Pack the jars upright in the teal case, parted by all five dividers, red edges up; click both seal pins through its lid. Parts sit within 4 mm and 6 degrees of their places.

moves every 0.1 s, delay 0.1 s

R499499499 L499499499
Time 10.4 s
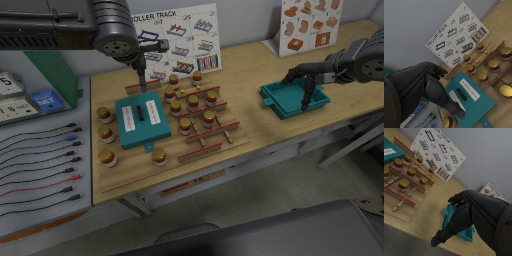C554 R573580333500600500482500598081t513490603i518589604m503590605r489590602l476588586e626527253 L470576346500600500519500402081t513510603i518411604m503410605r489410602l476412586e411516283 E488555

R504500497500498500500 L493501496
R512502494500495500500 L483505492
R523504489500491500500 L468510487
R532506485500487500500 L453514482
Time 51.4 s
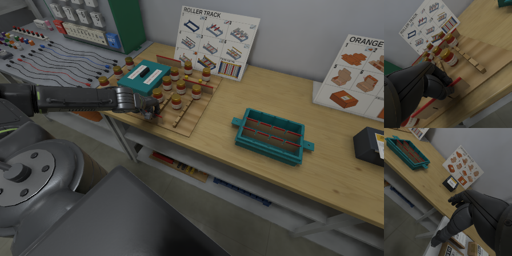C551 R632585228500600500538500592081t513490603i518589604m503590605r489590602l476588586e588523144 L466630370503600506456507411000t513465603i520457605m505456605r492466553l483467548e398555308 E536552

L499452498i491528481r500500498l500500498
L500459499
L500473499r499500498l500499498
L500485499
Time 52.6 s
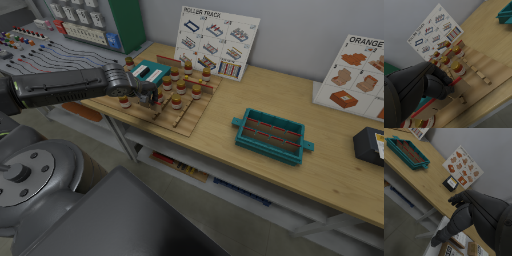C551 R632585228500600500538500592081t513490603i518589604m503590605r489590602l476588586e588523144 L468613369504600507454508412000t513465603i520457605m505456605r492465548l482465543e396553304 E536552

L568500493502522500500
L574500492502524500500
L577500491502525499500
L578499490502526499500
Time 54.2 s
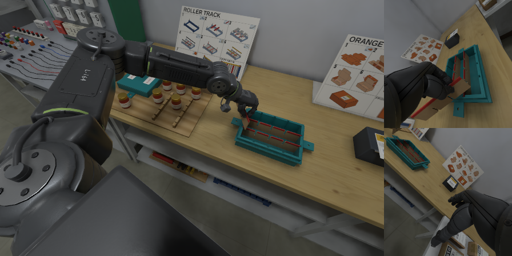C551 R632585227500600500538500592081t513490603i518589604m503590605r489590602l476588586e587523143 L555614350514599504401514497000t513465603i520457605m505456605r492464547l482465543e455551343 E536552

L562499464501527497500
L561500464501527497500
L556503467500525497500e560525488
L549508471500522497500
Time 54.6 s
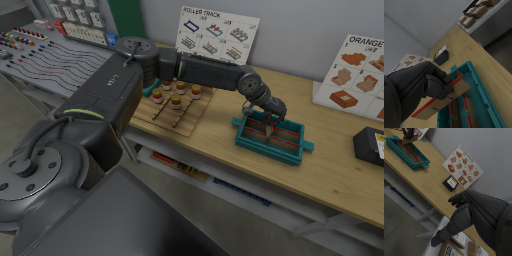C551 R632585227500600500538500592081t513490603i518589604m503590605r489590602l476588586e587523143 L574613340517599500405516525000t513465603i520457605m505456605r492464547l482465543e473557342 E536552

L534514479500516498500
L520517487
L508514493
L502508497
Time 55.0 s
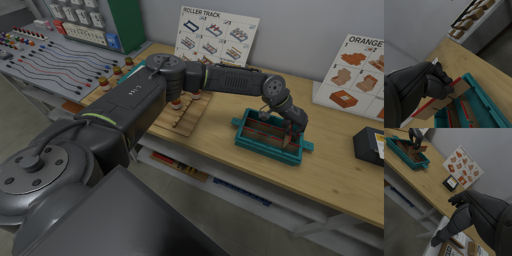C551 R632585227500600500538500592081t513490603i518589604m503590605r489590602l476588586e587523144 L587617332518598496412518543000t513465603i520457605m505456605r492464547l482465543e487564338 E536552

hold
hold
hold
hold
hold
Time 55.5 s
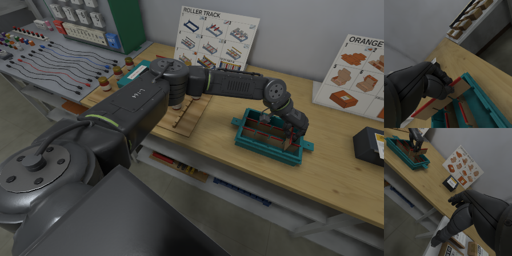C551 R632585227500600500538500592081t513490603i518589604m503590605r489590602l476588586e587523143 L588619332518598496412518544000t513465603i520457605m505456605r492464547l482465543e488566337 E536552

L498499500
hold
L498499500
L498499500
hold
Lt508457463i491528480
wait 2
L499503499
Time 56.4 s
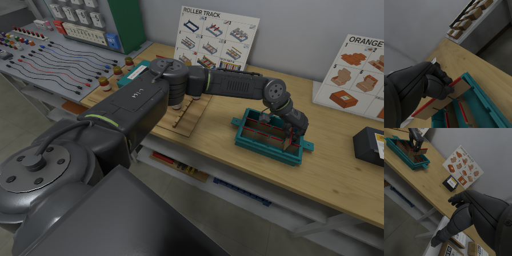C551 R632585227500600500538500592081t513490603i518589604m503590605r489590602l476588586e587523143 L588619332518598496412518544000t513465603i520457605m505457605r492464547l482465543e488565337 E536552

L499506499500500499500
L499509499
L499510499
L499509498
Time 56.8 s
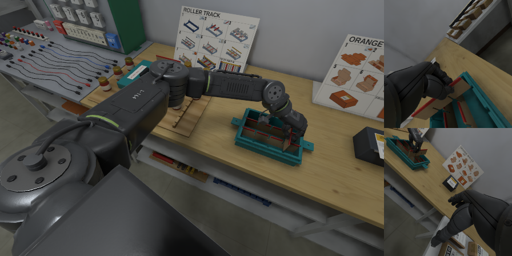C551 R632585227500600500538500592081t513490603i518589604m503590605r489590602l476588586e587523143 L588621331519598496412518544000t513465603i520457605m505457605r492464547l482465543e488567337 E536552

L498508498
L498506498
L498506499499500500500
L499508500498500501500
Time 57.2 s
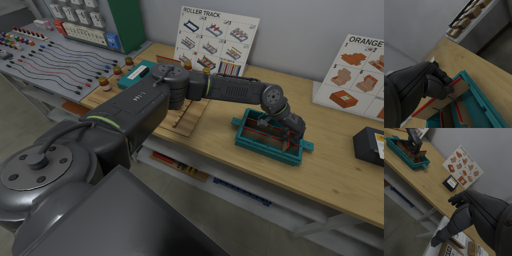C551 R632585227500600500538500592081t513490603i518589604m503590605r489590602l476588586e587523143 L588624331519598496412519544000t513465603i520457605m505457605r492464547l482465543e488568337 E536552

L499511501497500501500
L500515501496500502500
L500519502496500502500
L499521501
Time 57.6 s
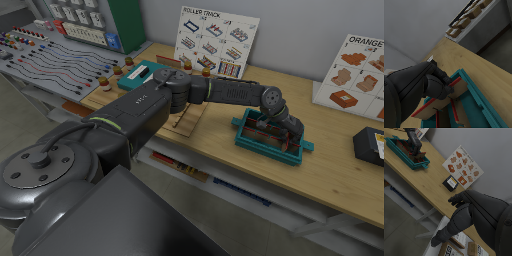C551 R632585227500600500538500592081t513490603i518589604m503590605r489590602l476588586e587523143 L588627331517598493412519544000t513465603i520457605m505457605r492464547l482465543e489571335 E536552

L499520501
L499517500
L499513500
L499508500
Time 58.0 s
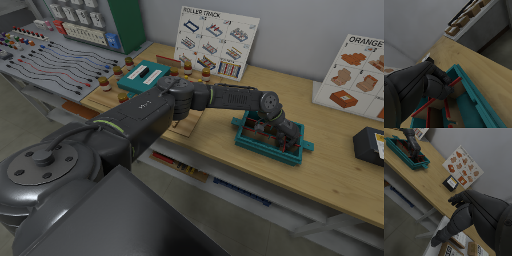C551 R632585227500600500538500592081t513490603i518589604m503590605r489590602l476588586e587523143 L588633332516598491412519543000t513465603i520457605m505457605r492464547l482465543e491575333 E536552

hold
hold
hold
hold
L499500499500499500500t502474486i495516492m498514492e501497501
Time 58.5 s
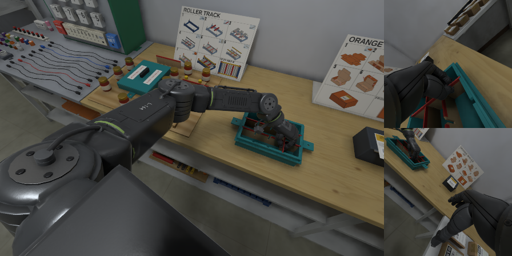C551 R632585228500600500538500592081t513490603i518589604m503590605r489590602l476588586e587523144 L588635332516598491412519543000t513465603i520457605m505457605r492464547l482465543e492577333 E536552

Lt499500500i500501500m500501500e501497501
Lt500501500i500499500m500499500
Lt500501500i500498500m500498500
Lt500501499i500498499m500498499
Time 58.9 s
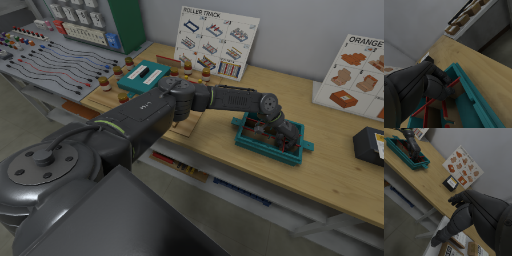C551 R632585228500600500538500592081t513490603i518589604m503590605r489590602l476588586e587523144 L588635332516598491411519543000t513468604i521456606m506455605r492464547l482465543e492576333 E536552

L498500500t500501499i500497499m500498499
Lt500508500i500491499m499492500r500500502l500500502
L498497500t500512501i499488500m499489501r500501503l500501502
L499488500t500509501i499491501r500502506l501502505
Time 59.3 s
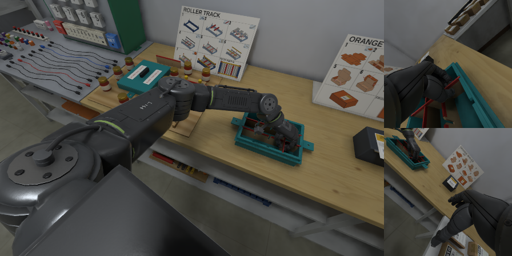C551 R632585227500600500538500592081t513490603i518589604m503590605r489590602l476588586e587523143 L588635332516598491411519542005t513470603i521452605m506452604r492464547l482465543e492576333 E536552

L499476500l500501503
L497460500500499500500r500500503
L493448500r500500503l500500501e488468514
L478447503500498501500r500500502l500500501e475463518
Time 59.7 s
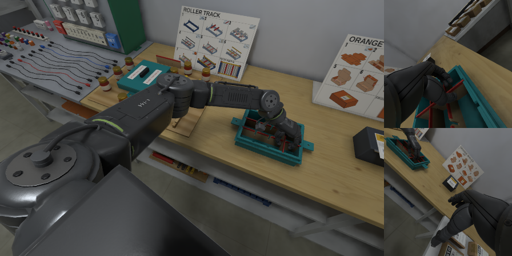C551 R632585227500600500538500592081t513490603i518589604m503590605r489590602l476588586e587523143 L588630332516598491411519542023t513479604i520443606m505443606r492466553l482467547e491573334 E536552

L462453506501497503500
L445465510501495504500r500500501l500500501
L434476512502494505500l500500501
L429484513502493505500l501500502
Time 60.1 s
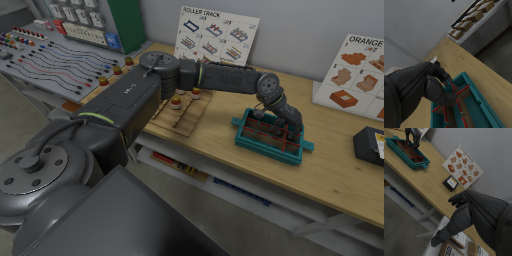C551 R632585227500600500538500592081t513490603i518589604m503590605r489590602l476588586e587523143 L580615333515599493410516540024t513479604i520443606m505443606r492466555l482467548e480561340 E536552

L427487513502493506500e434479505
L426489514502493506500e434482500
L426489513501493507500e436483496
L426490514501493507500e436485491
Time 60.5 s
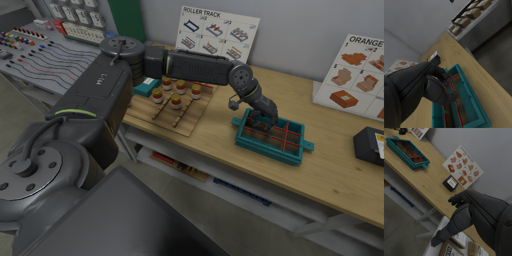C551 R632585227500600500538500592081t513490603i518589604m503590605r489590602l476588586e587523143 L559610338510599497406511533024t513479604i520443606m505443606r492466555l482467550e461555343 E536552

L427490513501493506500
L432491512501494506500
L440492511501495505500
L452493509501496505500
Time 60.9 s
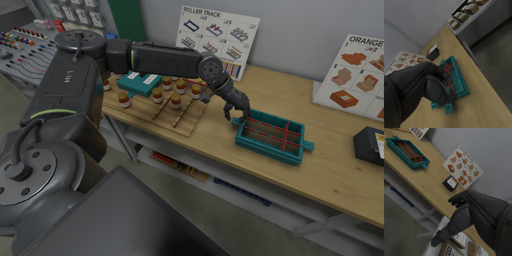C551 R632585227500600500538500592081t513490603i518589604m503590605r489590602l476588586e588523143 L537607343505600499404505526024t513479604i520443606m505443606r492466555l482467550e441551340 E536552

L465495507
L478497504
hold
L495499500
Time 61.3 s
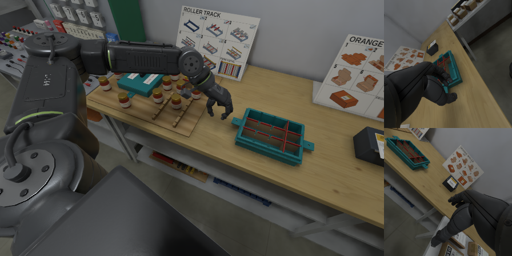C551 R632585228500600500538500592081t513490603i518589604m503590605r489590602l476588586e588523144 L525605345501600500403501523024t513479604i520443606m505443606r492466555l482467550e431550336 E536552

hold
hold
hold
B503506500
B508517500
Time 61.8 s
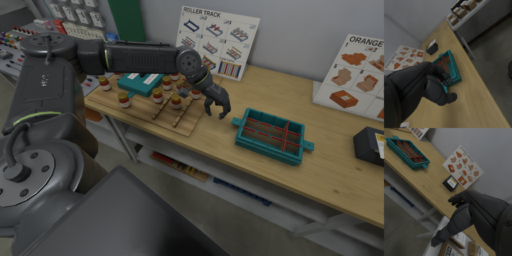C551 R632585228500600500538500592081t513490603i518589604m503590605r489590602l476588586e588523144 L524605346500600500403500523024t513479604i520443606m505443606r492466555l482467550e430550336 E536552

B514529499
B519540499
B524549499
B527556499
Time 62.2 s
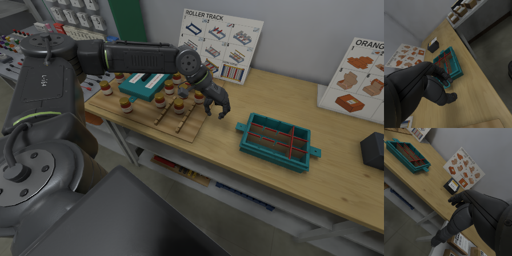C551 R632585228500600500538500592081t513490603i518589604m503590605r489590602l476588586e587523145 L523605346500600500403500523024t513479604i520443606m505443606r492466555l482467550e429550337 E536552

B528559499
B528560499
B528558498
B526554498
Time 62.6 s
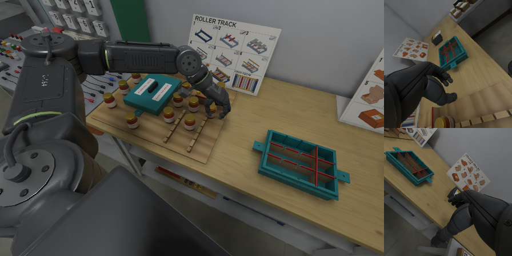C551 R632585228500600500538500592081t513490603i518589604m503590605r489590602l476588586e588523143 L524605346500600500403500523024t513479604i520443606m505443606r492466555l482467550e430550336 E536552

B523547499
B518538500
B513527500
B507515500
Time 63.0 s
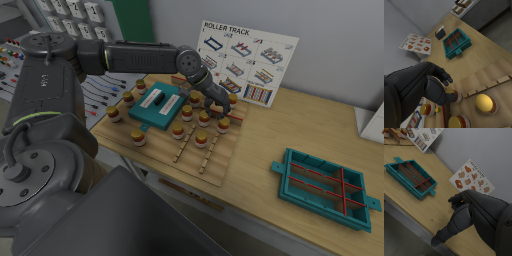C552 R632584227500600500538500592081t513490603i518589604m503590605r489590602l476588586e588523142 L524605345500600499403501523024t513479604i520443606m505443606r492466555l482467550e431550335 E536552

hold
hold
hold
hold
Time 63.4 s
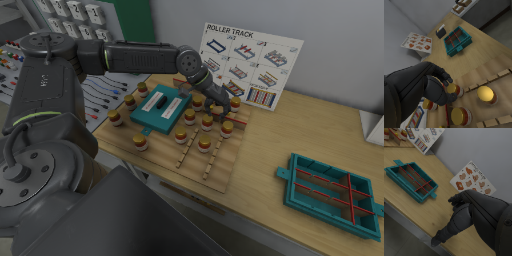C551 R632585227500600500538500592081t513490603i518589604m503590605r489590602l476588586e588523143 L524605345500600500403500523024t513479604i520443606m505443606r492466555l482467550e430550336 E536552

hold
hold
hold
hold
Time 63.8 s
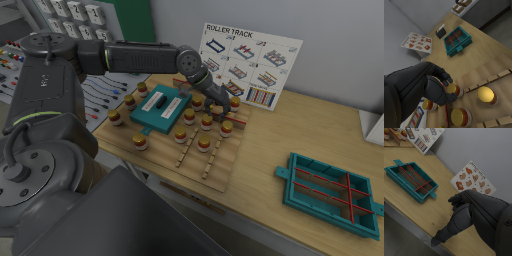C551 R632585228500600500538500592081t513490603i518589604m503590605r489590602l476588586e588523143 L524605346500600500403500523024t513479604i520443606m505443606r492466555l482467550e430550336 E536552

E498500
E484500
E462500
E446500
